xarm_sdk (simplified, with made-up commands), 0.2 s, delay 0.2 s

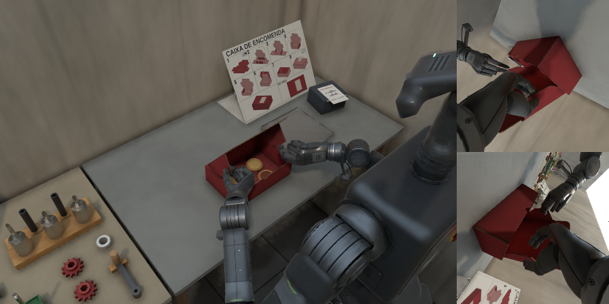R 426 -112 973, 98 0 -20, 0 100 0, 34, tips 15 20 125, 24 69 125, 6 69 125, -10 42 64, -21 39 59. L 463 112 980, 99 -16 1, 14 90 42, 0, tips 18 -43 122, 23 -57 124, 6 -51 122, -10 -43 56, -22 -42 51. Base. Camera -142 593 1838, 55 -44 -71, -62 -78 0
right.set_servo_cartesian([426.3, -112.3, 973.4, 179.8, 78.6, 179.6])
right.set_gripper_position(303)
right.move_thumb(15.1, 20.1, 124.5)
right.move_index(23.8, 69.2, 125.1)
right.move_middle(6.3, 69.5, 125.4)
right.move_ring(-9.9, 41.6, 64.1)
right.move_little(-21.3, 39.0, 58.8)
left.set_servo_cartesian([462.5, 112.4, 980.3, 88.8, 65.2, 79.6])
left.set_gripper_position(0)
left.move_thumb(17.7, -42.8, 121.7)
left.move_index(22.6, -56.6, 124.4)
left.move_middle(5.6, -51.3, 122.5)
left.move_ring(-10.1, -42.6, 56.0)
left.move_little(-21.7, -41.6, 51.1)
base.move(0.0, 0.0, 0.0)

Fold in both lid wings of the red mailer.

right.set_servo_cartesian([418.5, -170.1, 1005.7, 179.4, 65.3, 184.9])
right.set_gripper_position(389)
right.move_thumb(15.0, 16.7, 124.5)
right.move_index(23.6, 76.7, 125.1)
right.move_middle(6.3, 76.9, 125.3)
right.move_ring(-9.9, 41.2, 64.8)
right.move_little(-21.2, 39.0, 59.5)
left.set_servo_cartesian([462.8, 112.6, 977.9, 89.7, 64.9, 80.1])
left.set_gripper_position(2)
left.move_thumb(10.7, -71.4, 104.9)
left.move_index(19.1, -35.0, 113.2)
left.move_middle(5.5, -48.2, 121.1)
left.move_ring(-10.6, -42.2, 56.3)
left.move_little(-21.3, -41.5, 51.1)
base.move(-0.1, 0.1, 0.0)
